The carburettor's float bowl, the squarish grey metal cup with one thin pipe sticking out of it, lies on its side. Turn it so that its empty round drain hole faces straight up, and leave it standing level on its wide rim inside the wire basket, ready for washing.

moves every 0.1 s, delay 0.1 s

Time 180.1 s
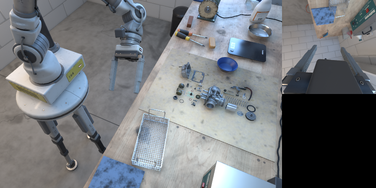C553 R486623344486555418591474467080e427536396

hold
R505504507501497500500
R512511518503492501500
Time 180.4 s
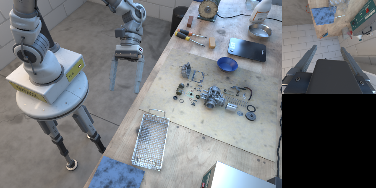C553 R486623344486555418591474468080e427536396

R519518529504487502500
R524522537505484503500
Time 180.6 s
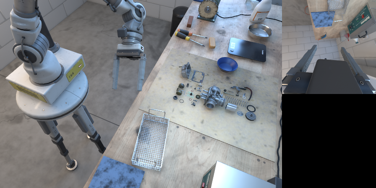C553 R489626349492557418593475474080e427536397

R526523540506482503500
R526522542506481503500
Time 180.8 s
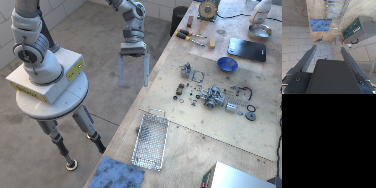C553 R495631358501560420596478485080e429537398

R525522542505482503500
R526522544504481504500
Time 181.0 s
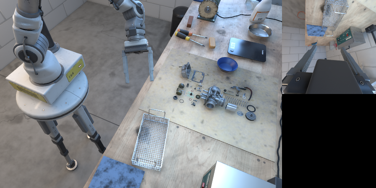C553 R500636367510563423598481498080e431538400

R526523544503481504500
R526522543502481503500
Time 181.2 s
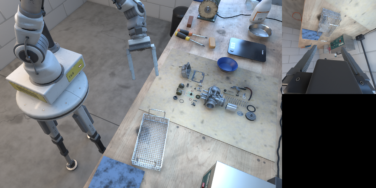C553 R505639374517565426598483508080e435539402

R526521543501481503500
R526521544501481503500
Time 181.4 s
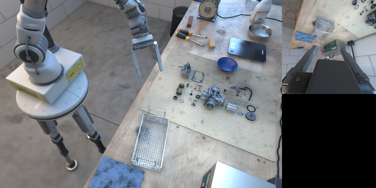C553 R512645385527567431596486525080e438541404

R525522544500481502500
R525522543498481502500
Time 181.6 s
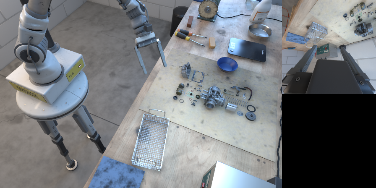C553 R517650395535568435592488538080e442544407

R526522543497481501500
R527521543497481500500
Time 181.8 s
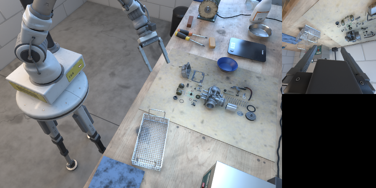C553 R523655404543567440586491551080e447547410

R526521542496481500500
R526522542495481499500
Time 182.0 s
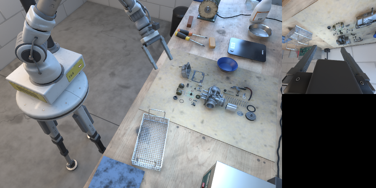C553 R529659414551566445578492562080e451552414

R527523540495482498500
R527524539495482497500
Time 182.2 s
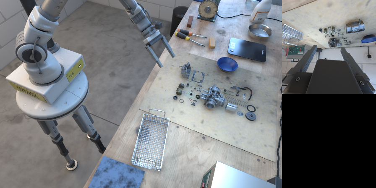C553 R534664423559563450568495573080e455556419

R528526536495482497500
R529528534495481496500
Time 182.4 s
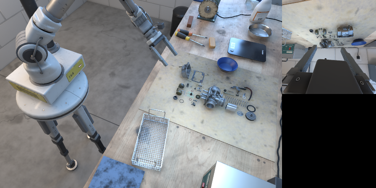C553 R540670431566560455558496581080e459562423

R527527525495483496500
R523525515496486496500
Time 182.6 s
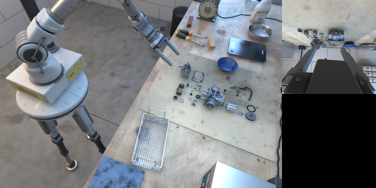C553 R547676438574556463546499589080e463569427

R516517505498491497500
R507507501
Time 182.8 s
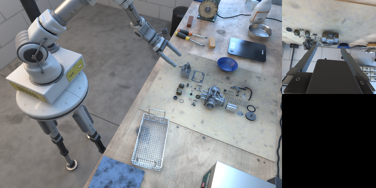C553 R551681440578553468538500592080e466574430

hold
hold
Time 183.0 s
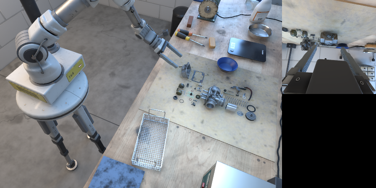C553 R552682441579553469536500593080e467576430

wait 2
R504509497498500496500
R509517495496500492500
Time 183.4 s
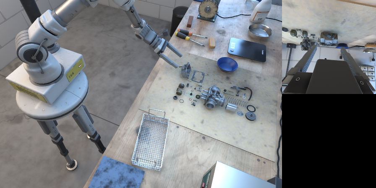C553 R552682440579553469536500593080e467576430

R514522494496499489500
R517521493496498489500
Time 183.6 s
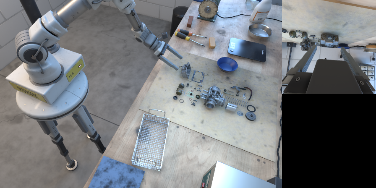C553 R554685439582548468537501593080e469581432

R518519493497499493500
R516514494499500497500
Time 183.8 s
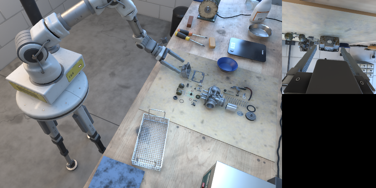C553 R558690438586540467535500594080e471589435

R511510496
R507506497
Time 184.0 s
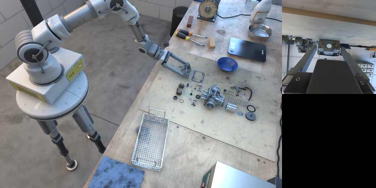C553 R561693436587537467535501594080e473594435

hold
hold
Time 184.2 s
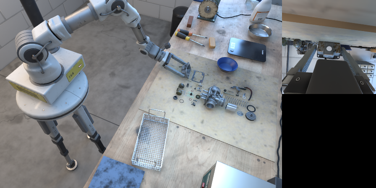C553 R563695436587537467535500594080e474596435

R500500500500500500460
R500500500500500500460
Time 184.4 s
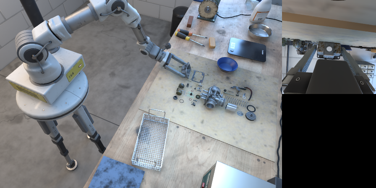C553 R563695435587537467535500594080e474596435

R500500500500500500460
R500500500500500500490
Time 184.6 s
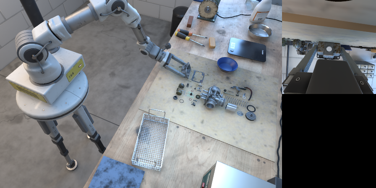C553 R563695436587537467535500594075e474596435

R500500500500500500490
R500500500500500500490
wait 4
R499490499506502499500
R499480498512504497500
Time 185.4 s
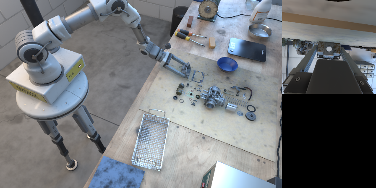C553 R563695436587537467535500594074e474596435

R498472496515506496500e498474483
R497471494516507496500
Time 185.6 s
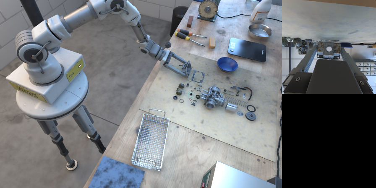C553 R563691435587538468538492592074e473592433

R496470491517507496500
R494472488517507496500
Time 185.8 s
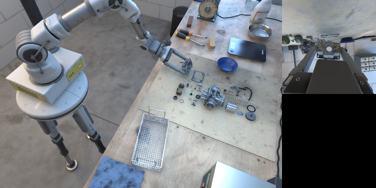C553 R562686434586539468541482589074e473586428

R493474485517507496500
R492475482517507496500
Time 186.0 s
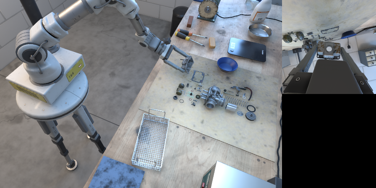C553 R561679431586541469546467583074e471579424

R491477480517508496500
R491479479517508497500
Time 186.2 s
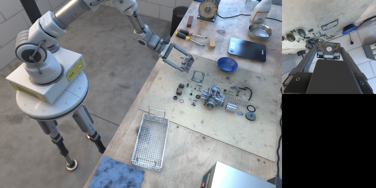C553 R559673428585542470549455575074e469573420

R490481478517508497500
R489483476517508496500
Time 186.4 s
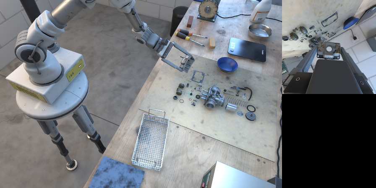C553 R557669423585544470552445565074e467568415

R488485476517508496500
R489486475516508497500
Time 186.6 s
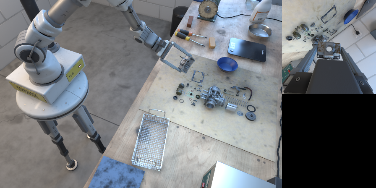C553 R555665418584545471553435554074e464563410

R488487474517508497500
R488489473517509497500
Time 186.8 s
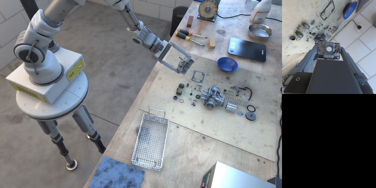C553 R552662413584547472555428543074e462559405

R488490473516509497500
R487491473516509497500
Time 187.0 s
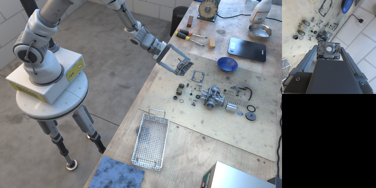C553 R549659407583549473555422529074e459556400

R487492472517509497500
R487493472517509497500
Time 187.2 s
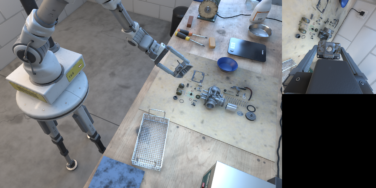C553 R547657401582550473555418516074e455553395

R487494472516509497500
R487495472516509497500
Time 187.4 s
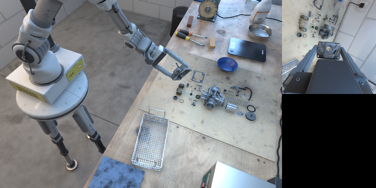C553 R544656395582552474554416501074e452550390

R487496472516509497500
R487498472516509497500
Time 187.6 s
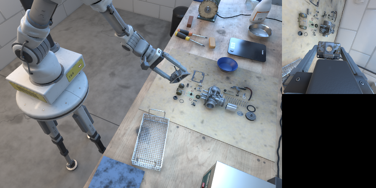C553 R541655389581553475551415487074e449548386

R486499471516510498500
R486499471516510498500
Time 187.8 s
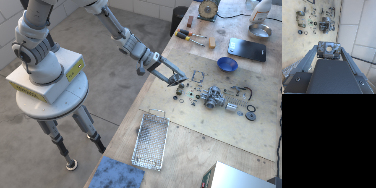C553 R538654383581554476548416474074e446547381

R487500472516510498500
R487501471516510497500
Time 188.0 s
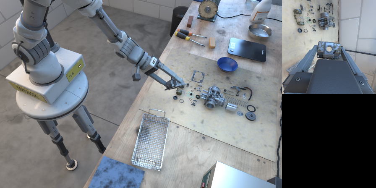C553 R535654377580556476544420460074e442546377

R487502471516510497500
R486503471516511498500
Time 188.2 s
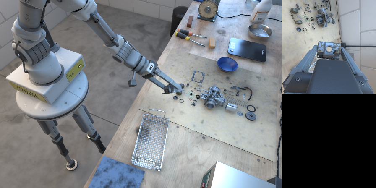C553 R532655371579557477539424448074e439545372

R486505472515511498500e484503473
R487506472515510498500e482508464
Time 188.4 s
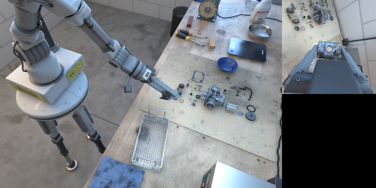C553 R529655364578558478533431436074e436545367

R487507472516510498500e480512458
R487508472516511498500e478515456
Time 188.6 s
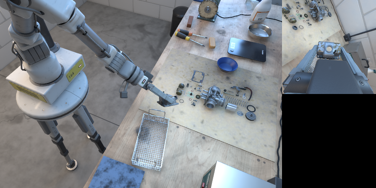C553 R527656360578559478528436428074e432547359

R487510473515511498500e476520455
R487511473515511498500e474524455
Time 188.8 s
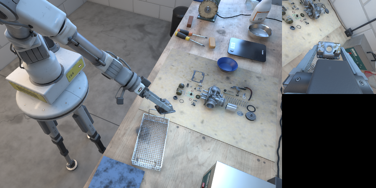C553 R523658352576561479520448417074e427550350

R488513474515511498500e473528456
R489515475515511498500e473532458
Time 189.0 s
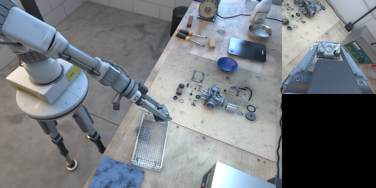C553 R520661346576562480511457410074e421555340

R489519477515511498500e474537459
R489521478515512498500e474542461
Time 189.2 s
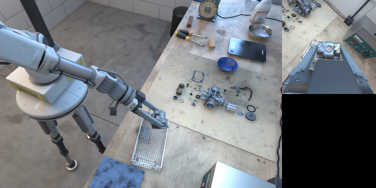C553 R518664341575564481503468405074e416562331

R491524482515512498500e476549464
R493526486514511499500e479551469
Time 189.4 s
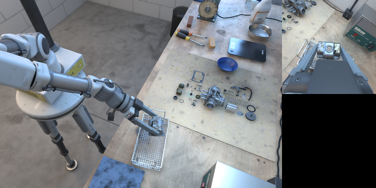C553 R515669336574565481494479402074e410570323

R495526491513511499500
R497523496511509499500
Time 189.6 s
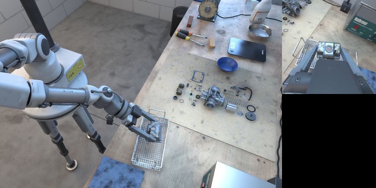C553 R514674333573566482485490402074e405581316

R499515499506506499500
R500505499502502500500
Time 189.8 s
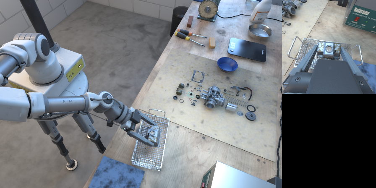C553 R513679332572567483478498402074e403589312

R500500500
hold
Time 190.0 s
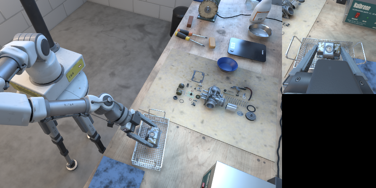C553 R513681332572567483476500403074e403591311

R500501501
R501509502
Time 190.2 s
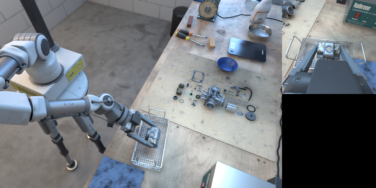C553 R513681332572567483477500403074e404591312

R503519503
R503526503
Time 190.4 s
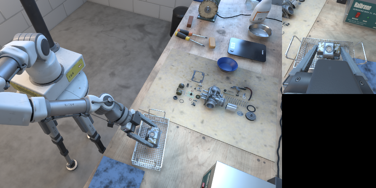C553 R513682332572567483477500403074e404592311

R501527502
R499522500
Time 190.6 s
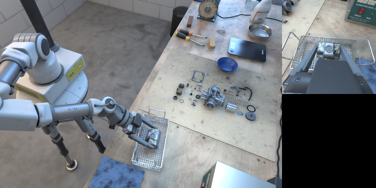C553 R514688333572567483477500403074e406599309

R499516500e498521496
R500510501e495519496
